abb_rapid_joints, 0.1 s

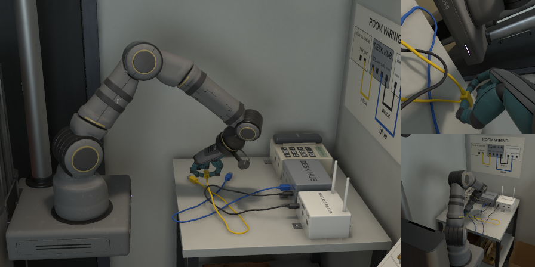R joints -23 32 -20 100 -145 -89 -9, 380 129 46, 5 38 -92, -99 14 1, 5, tips 15 26 90, 17 49 92, 6 38 53. Torso joints 517. Base. Camera 220 -1265 767, 9 92 -39, 100 -9 2
MoveAbsJ [-23.3,31.8,-19.7,99.6,-145.0,-88.9,-9.3], vmax, fine, tool0;
g_MoveTo 4.5;
Set_thumb [15.1,26.4,90.3];
Set_index [17.1,49.3,91.9];
Set_middle [5.6,37.6,52.9];
Set_torso [517.0];
Set_base [0.0,0.0,0.0];

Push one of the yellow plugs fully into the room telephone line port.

MoveAbsJ [-22.7,32.2,-20.2,98.3,-135.8,-85.0,0.8], vmax, fine, tool0;
g_MoveTo 0.0;
Set_thumb [16.0,34.3,87.1];
Set_index [17.2,40.7,87.3];
Set_middle [5.6,37.7,52.8];
